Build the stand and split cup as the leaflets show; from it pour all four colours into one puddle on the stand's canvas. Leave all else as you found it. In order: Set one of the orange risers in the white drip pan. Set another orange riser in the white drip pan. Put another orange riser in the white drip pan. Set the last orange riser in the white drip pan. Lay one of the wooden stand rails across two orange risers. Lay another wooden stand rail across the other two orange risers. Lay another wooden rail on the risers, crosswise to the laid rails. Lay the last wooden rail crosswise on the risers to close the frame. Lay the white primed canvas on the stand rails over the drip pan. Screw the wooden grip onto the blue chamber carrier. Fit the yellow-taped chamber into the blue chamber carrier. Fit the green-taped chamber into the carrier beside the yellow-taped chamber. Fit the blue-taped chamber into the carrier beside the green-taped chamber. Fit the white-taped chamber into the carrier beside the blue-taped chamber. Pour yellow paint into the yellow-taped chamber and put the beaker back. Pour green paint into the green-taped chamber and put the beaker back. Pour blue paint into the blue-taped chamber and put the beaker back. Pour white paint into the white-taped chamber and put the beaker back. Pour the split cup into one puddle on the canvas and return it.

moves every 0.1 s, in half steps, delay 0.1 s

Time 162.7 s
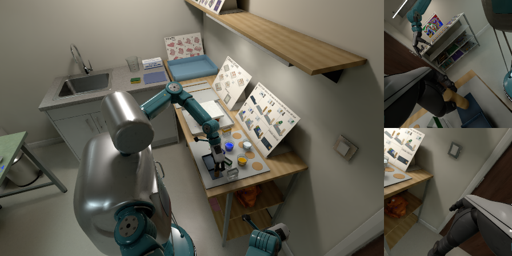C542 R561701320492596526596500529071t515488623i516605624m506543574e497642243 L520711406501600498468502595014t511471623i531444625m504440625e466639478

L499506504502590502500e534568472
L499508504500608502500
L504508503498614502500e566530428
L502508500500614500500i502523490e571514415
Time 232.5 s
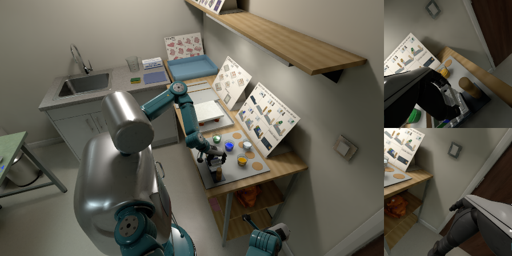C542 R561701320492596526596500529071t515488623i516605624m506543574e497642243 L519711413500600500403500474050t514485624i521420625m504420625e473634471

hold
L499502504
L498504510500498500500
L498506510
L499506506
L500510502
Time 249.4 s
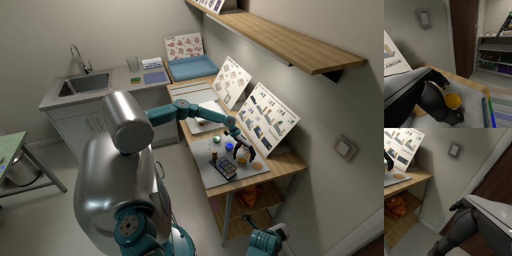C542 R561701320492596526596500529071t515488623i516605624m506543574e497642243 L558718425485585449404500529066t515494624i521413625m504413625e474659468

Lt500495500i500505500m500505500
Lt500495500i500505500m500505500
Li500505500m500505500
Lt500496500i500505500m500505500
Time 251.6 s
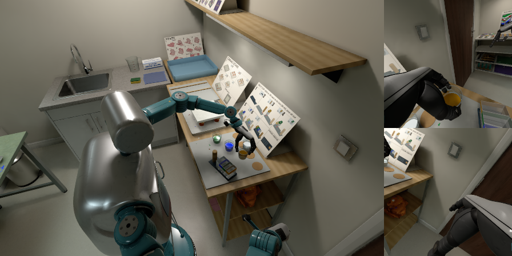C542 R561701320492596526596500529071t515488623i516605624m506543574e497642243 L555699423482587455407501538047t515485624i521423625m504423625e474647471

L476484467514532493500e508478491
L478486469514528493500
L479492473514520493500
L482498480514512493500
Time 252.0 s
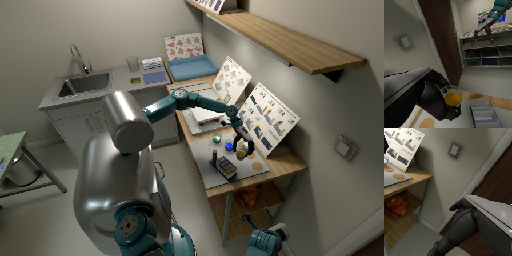C542 R561701320492596526596500529071t515488623i516605624m506543574e497642243 L551696417479592468417501556047t515485624i521423625m504423625e475643470

L483502484514506491500
L482504486515504489500
L482508486515502489500
L482508486517500489500
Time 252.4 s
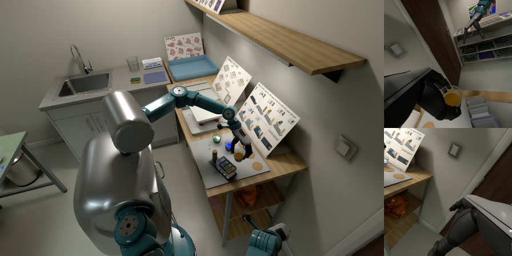C542 R561701320492596526596500529071t515488623i516605624m506543574e497642243 L547697414484596479420500560047t515485624i521423625m504423625e473639472

L482510486517500489500
L482508486515500487500
L486508489512500490500
L489504492509500494500e499474496
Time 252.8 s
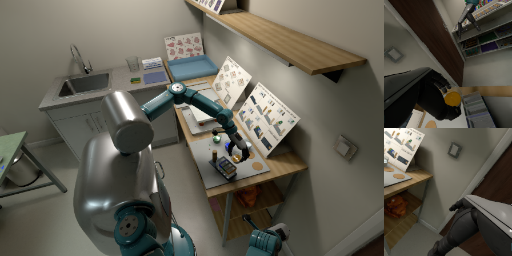C542 R561701320492596526596500529071t515488623i516605624m506543574e497642243 L544699411493599490420500560047t515485624i521423625m504423625e472633472

hold
L498500498
hold
hold
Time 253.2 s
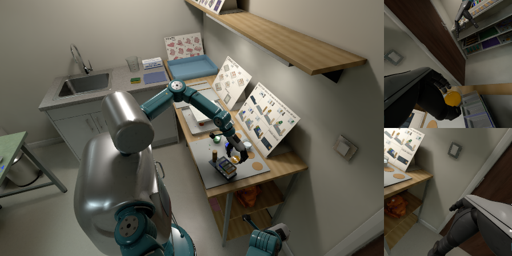C542 R561701320492596526596500529071t515488623i516605624m506543574e497642243 L543699411494600493420500560047t515485624i521423625m504423625e472631471

hold
hold
hold
hold
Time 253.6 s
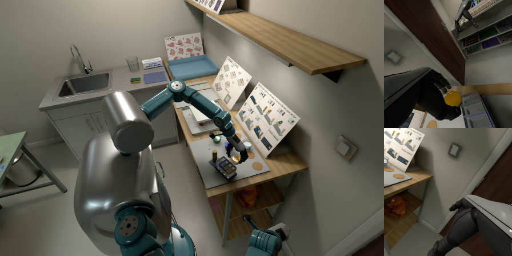C542 R561701320492596526596500529071t515488623i516605624m506543574e497642243 L543699411494600493420500560047t515485624i521423625m504423625e472631471

hold
hold
hold
Lt500483497
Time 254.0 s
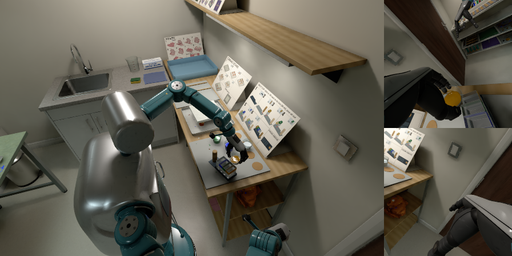C542 R561701320492596526596500529071t515488623i516605624m506543574e497642243 L543699411494600493420500560047t515485624i521423625m504423625e472631471

hold
L500500500500500498500
L498500500
L496498499503500496500
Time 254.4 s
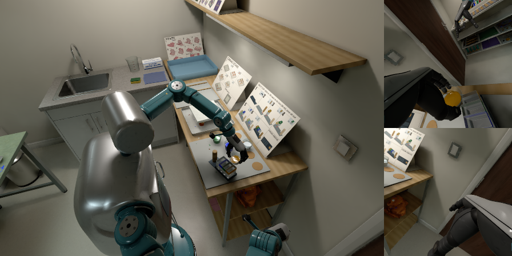C542 R561701320492596526596500529071t515488623i516605624m506543574e497642243 L543699411495600493420500560047t515485624i521423625m504423625e472631472

L494500499507500495500
L495504497512500492500
L497506495517500489500
L497506493519500486500
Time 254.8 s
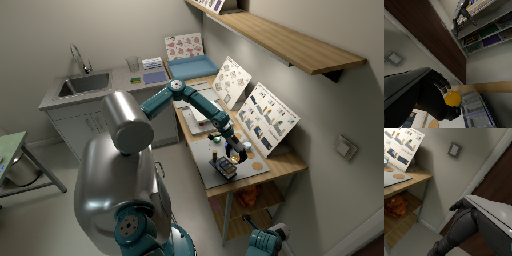C542 R561701320492596526596500529071t515488623i516605624m506543574e497642243 L542700411499600499420500560047t515485624i521423625m504423625e472627470

L495506493522500484500
L495506495522500484500
L495506495522500484500
L495504493522500484500
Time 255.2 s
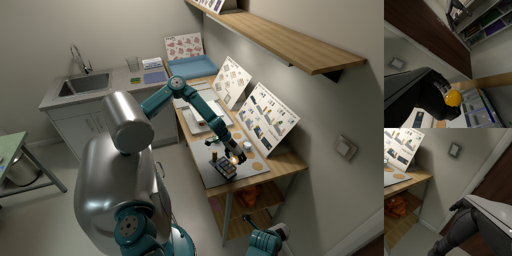C542 R561701320492596526596500529071t515488623i516605624m506543574e497642243 L542701410510598514420500560047t515485624i521423625m504423625e474623467

L495504495519500486500e509494487
L497502493515500487500
L499500496512500490500
L498502498507500495500
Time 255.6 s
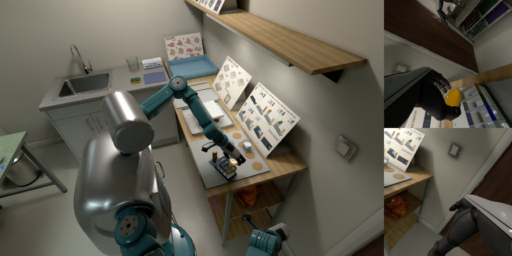C542 R561701320492596526596500529071t515488623i516605624m506543574e497642243 L541702409520594526420500560047t515485624i521423625m504423625e475623465

L500500500505500497500
L498500500
L498500498502500498500
L498500498502500498500
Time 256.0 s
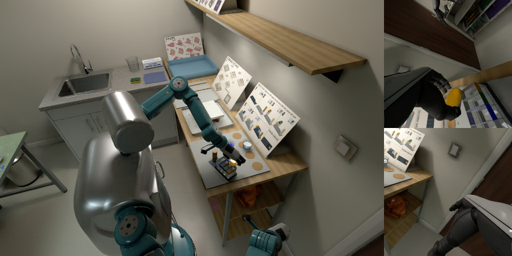C542 R561701320492596526596500529071t515488623i516605624m506543574e497642243 L541702409522593529420500560047t515485624i521423625m504423625e476623464

L500500498502500498500
L500500500502500498500
L500502500502500498500
L498502500502500498500
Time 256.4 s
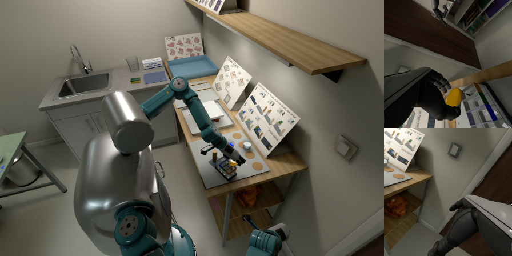C542 R561701320492596526596500529071t515488623i516605624m506543574e497642243 L541702409523592531420500560047t515485624i521423625m504423625e476623464

L498500500502500498500
L498500500502500498500
hold
L500500498502500498500
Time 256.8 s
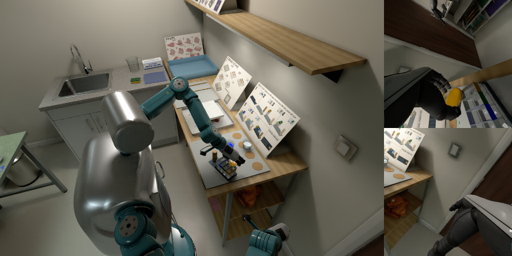C542 R561701320492596526596500529071t515488623i516605624m506543574e497642243 L541702409524592532420500560047t515485624i521423625m504423625e476624464

hold
L500500500502500498500
L500500500502500498500
L498500500502500498500
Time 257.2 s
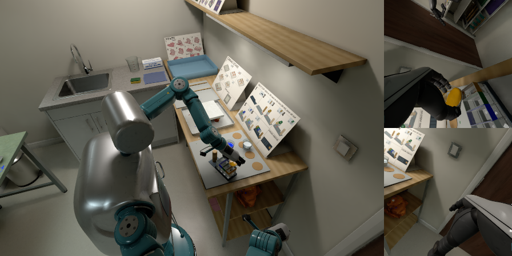C542 R561701320492596526596500529071t515488623i516605624m506543574e497642243 L541702409525591534420500560047t515485624i521423625m504423625e477624463

L498500498502500498500
L498500498502500498500
L500500498502500498500
L500500500
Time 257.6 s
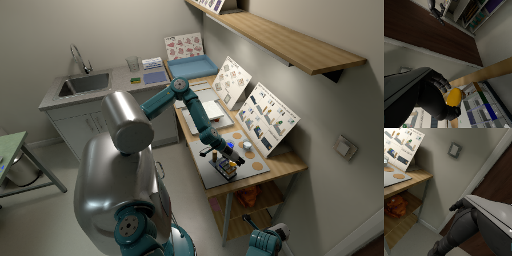C542 R561701320492596526596500529071t515488623i516605624m506543574e497642243 L541702409526590535420500560047t515485624i521423625m504423625e477624463

L500500500502500498500
L498500500
L498502498502500498500
L498502500503500496500
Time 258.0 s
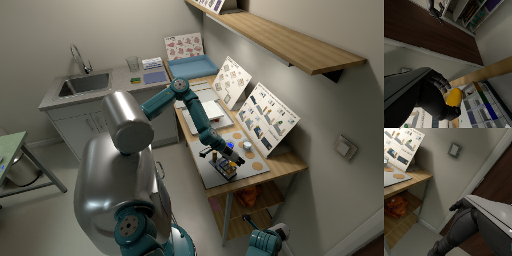C542 R561701320492596526596500529071t515488623i516605624m506543574e497642243 L541702409527589536420500560047t515485624i521423625m504423625e478624462

L500500500
hold
L500500500502500498500
hold
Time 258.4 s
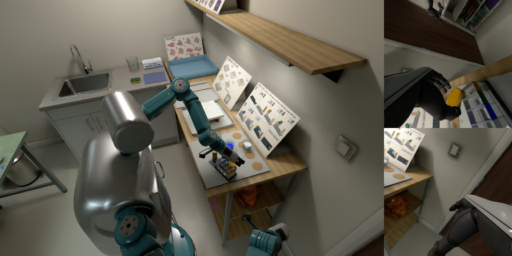C542 R561701320492596526596500529071t515488623i516605624m506543574e497642243 L541702409528588537420500560047t515485624i521423625m504423625e478624462

L498500498502500498500
L500500500502500498500
L500500500502500498500
L498500500502500498500
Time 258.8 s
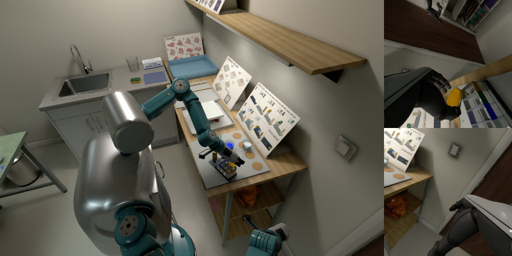C542 R561701320492596526596500529071t515488623i516605624m506543574e497642243 L541702409529587539420500560047t515485624i521423625m504423625e478624462

L498500498502500498500
L498500498502500498500
L500500500502500498500
L500500500502500498500
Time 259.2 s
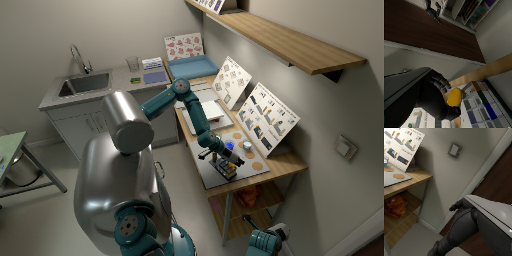C542 R561701320492596526596500529071t515488623i516605624m506543574e497642243 L540702408530586540420500560047t515485624i521423625m504423625e479624461

L500500500502500498500
L498500500502500498500
L498500500502500498500
hold
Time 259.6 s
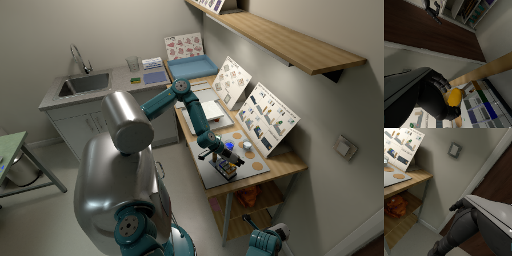C542 R561701320492596526596500529071t515488623i516605624m506543574e497642243 L540702408531585542420500560047t515485624i521423625m504423625e479624461

L500500498502500498500
hold
L500502500502500498500
hold
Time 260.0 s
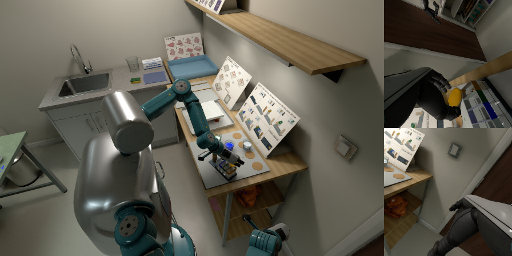C542 R561701320492596526596500529071t515488623i516605624m506543574e497642243 L540702408532584543420500560047t515485624i521423625m504423625e479625460

L498500500500500498500
L498498500500500498500
L500500500
hold
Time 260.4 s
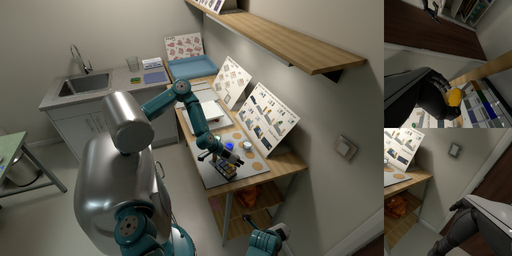C542 R561701320492596526596500529071t515488623i516605624m506543574e497642243 L540702408533584543420500560047t515485624i521423625m504423625e479625460

hold
hold
Li500511499m501507498
hold
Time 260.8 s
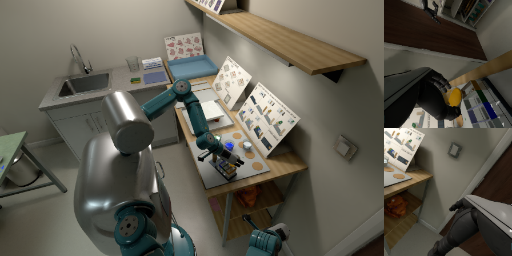C542 R561701320492596526596500529071t515488623i516605624m506543574e497642243 L540703408533584544420500560047t515485624i521423625m504423625e479625460

L500500500502500498500
hold
L498500500502500498500
hold
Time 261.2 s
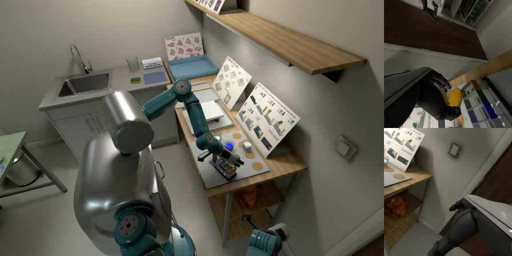C542 R561701320492596526596500529071t515488623i516605624m506543574e497642243 L540703408534583544420500560047t515485624i521423626m504423625e480625460

L498500498502500498500
hold
L500502500502500498500
L500502500502500498500
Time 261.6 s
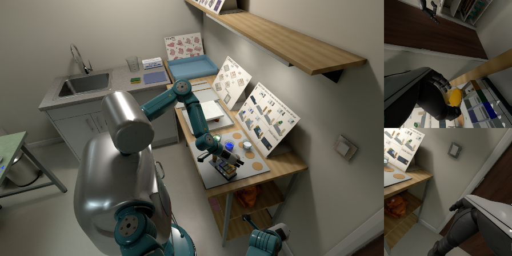C542 R561701320492596526596500529071t515488623i516605624m506543574e497642243 L540702408534582546420500560047t515485624i521423626m504423625e480625459

L498500500502500498500
L498500500502500498500
hold
L500500498502500498500
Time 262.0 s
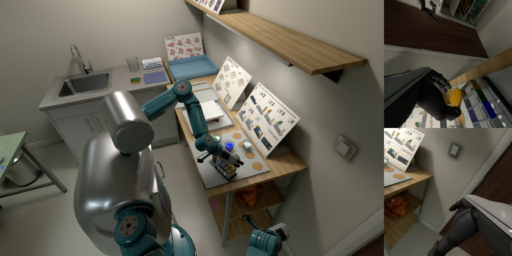C542 R561701320492596526596500529071t515488623i516605624m506543574e497642243 L540703408535581547420500560047t515485624i521423626m504423625e480625459

L500500498
L500500500498500502500t502483498m500507498
L502498502493500507500
L505496505485500511500e487490516
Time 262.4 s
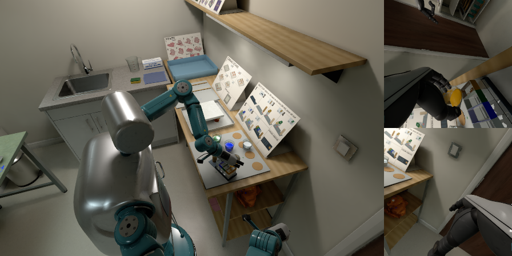C542 R561701320492596526596500529071t515488623i516605624m506543574e497642243 L540703408535581546420500560047t515485624i521423626m504423625e480625459

L507494507478500516500
L508494510474500519500
L507494507474500519500
L507494507478500516500
